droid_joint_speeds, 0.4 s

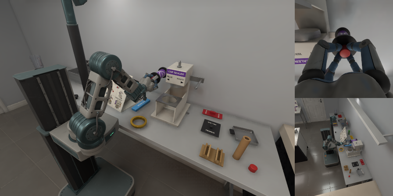R joints 20 -98 20 128 -28 -56 -69, 230 505 271, -5 100 1, -71 -5 70, 23, tips 0 -20 155, 24 0 156, 0 21 157, -18 0 156. Torso joints 592. Base. Camera 636 -288 647, -43 74 -52, 86 51 2

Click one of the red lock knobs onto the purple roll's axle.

[0.02, 0.01, 0.01, 0.00, -0.05, 0.01, -0.05, 0.90, 0.000, -0.082, 0.052, 0.123, 0.000, 0.098, 0.000, 0.124, 0.104, -0.118, 0.000, 0.103, 0.000, 0.000, 0.000, 0.000]
